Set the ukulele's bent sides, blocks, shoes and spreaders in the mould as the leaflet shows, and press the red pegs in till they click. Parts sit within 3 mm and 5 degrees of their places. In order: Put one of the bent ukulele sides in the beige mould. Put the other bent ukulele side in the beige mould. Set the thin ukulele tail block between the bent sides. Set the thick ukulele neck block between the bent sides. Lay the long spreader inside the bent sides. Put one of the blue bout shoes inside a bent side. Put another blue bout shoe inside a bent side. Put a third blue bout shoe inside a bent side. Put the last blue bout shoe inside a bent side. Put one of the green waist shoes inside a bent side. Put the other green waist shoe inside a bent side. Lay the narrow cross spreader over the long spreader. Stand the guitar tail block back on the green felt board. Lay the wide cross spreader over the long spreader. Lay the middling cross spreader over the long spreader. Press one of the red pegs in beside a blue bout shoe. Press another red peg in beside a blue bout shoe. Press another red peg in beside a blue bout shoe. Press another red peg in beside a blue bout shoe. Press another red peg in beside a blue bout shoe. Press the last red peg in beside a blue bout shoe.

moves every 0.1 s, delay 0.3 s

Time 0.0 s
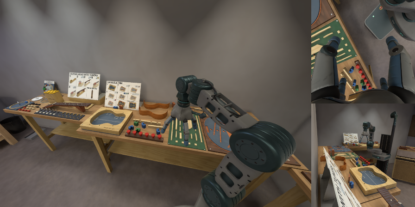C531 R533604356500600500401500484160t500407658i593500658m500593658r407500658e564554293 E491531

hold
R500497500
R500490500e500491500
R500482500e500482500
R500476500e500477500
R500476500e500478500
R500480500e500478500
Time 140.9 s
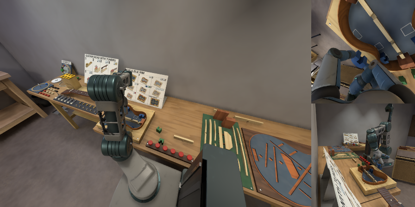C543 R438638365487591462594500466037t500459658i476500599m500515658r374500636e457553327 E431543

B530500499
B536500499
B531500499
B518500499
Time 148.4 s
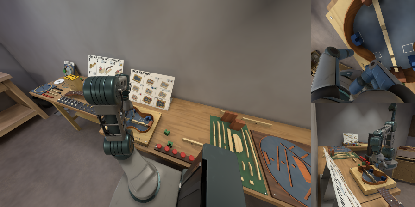C543 R450644360498593464600503502048t500452657i476500599m500520658r374500636e458551320 E431543

R531500487502459503500
R530500487501461503500
R524500489500468502500
R518501492500475501500e510506482
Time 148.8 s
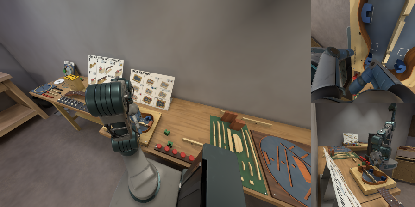C543 R464644354512595472582506557048t500452657i476500599m500520658r374500636e466550308 E431543

R514501494500479501500e488503483
R514500494500480502500e470501484
R518500491499476502500e460500483
R523500490499470502500e459500484
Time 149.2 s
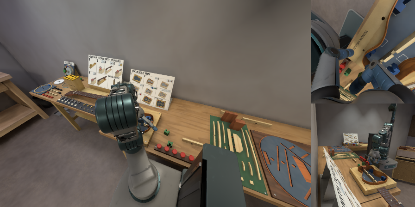C543 R475644350519596481547508588048t500452657i476500599m500520658r374500636e474553298 E431543

R526500488498466502500e462500486
R529500487498462502500e465500490
R531500486497460502500e468500496
R532500486497460502500e472500503
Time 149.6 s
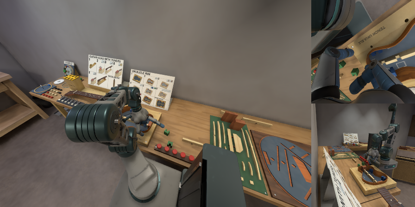C543 R482644347519597488513510599048t500452657i476500599m500520658r374500636e460554290 E431543

R534500486496460501500e477498511
R536501485496460500500e484496520
R538504483496460500500e494492524
R540509483495461499500e508491526
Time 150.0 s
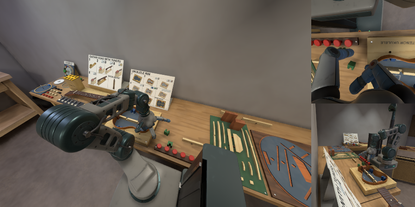C543 R495644342519598496458512590048t500452657i476500599m500520658r374500636e446554289 E431543

R534516486496469499500e518493520
R519523492498482499500e521495511
R506522496499493499500e515498504
hold
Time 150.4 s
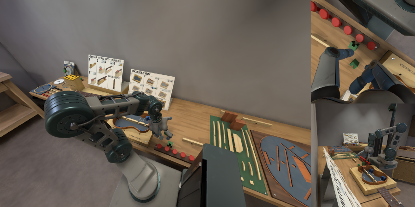C543 R510646335518598501415515551048t500452657i476500599m500520658r374500636e444551298 E431543

R500503500500500499500
hold
hold
Rt500490500m500489497
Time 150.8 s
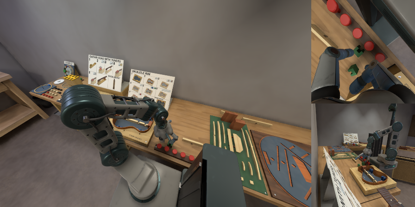C543 R515653333518598502408516536048t500452657i476500599m500520658r374500636e450550302 E431543

hold
Rm500489497
Rm500489496
hold
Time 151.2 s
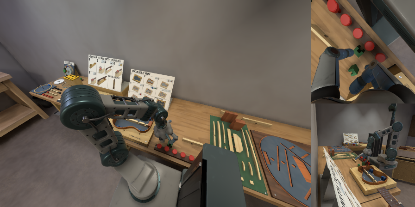C543 R515654333519598502408517536049t500450658i476500599m500518657r374500636e450550302 E431543

hold
hold
hold
hold
